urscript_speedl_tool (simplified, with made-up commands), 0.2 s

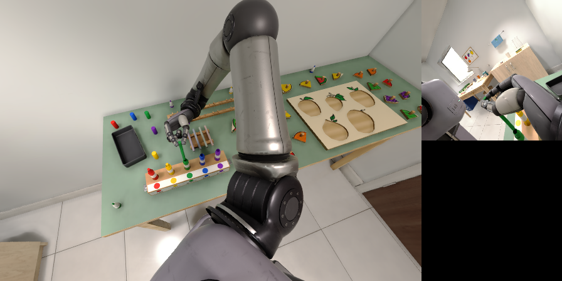R -84 372 224, 27 -1 -96, -96 0 -27, 0, tips 13 30 104, 14 48 106, 5 37 59, -8 35 52. Base. Head -48 58. Camera 578, 0 85 52, 100 0 0

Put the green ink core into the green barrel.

speedl(in_tool([-0.026, -0.002, 0.001, 0.00, 0.00, 0.00]), a=5)
rq_move(255)
set_thumb([0.000, 0.000, 0.000])
set_index([0.000, 0.000, 0.000])
set_middle([0.000, 0.000, 0.000])
set_ring([0.000, 0.000, 0.000])
set_base([0.000, 0.000, 0.00])
set_head([0.00, 0.00])
